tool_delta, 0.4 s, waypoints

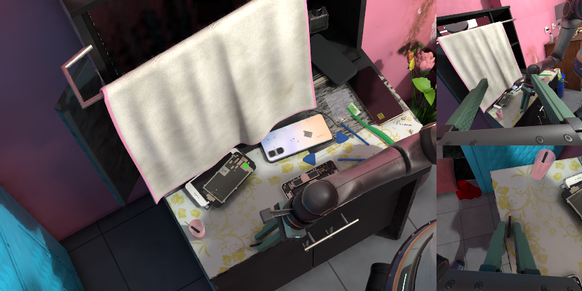R -81 1499 492, -55 83 -10, -18 0 98, 16. L -117 1168 245, 24 7 97, 94 24 -25, 80. Camera 1518, -11 89 44, 99 12 0

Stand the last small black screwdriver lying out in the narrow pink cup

R497500505500500500500
